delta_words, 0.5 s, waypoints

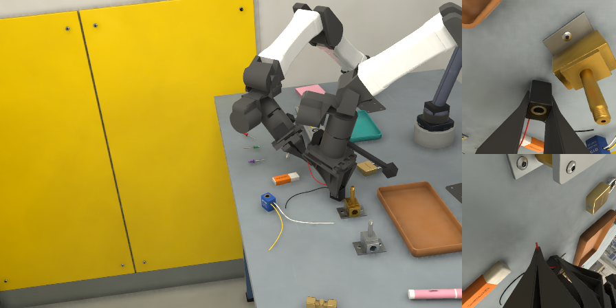R 132 726 1170, 55 70 -44, 82 -55 15, 0. L 183 734 1052, -20 96 18, -69 0 -73, 22. Camera 1607, -4 51 86, 100 8 0

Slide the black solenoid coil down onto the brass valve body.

R right 7 up 27 near 27 tipnear 1 tipleft 1 L right 2 up 63 near 9 cw 1 close 10
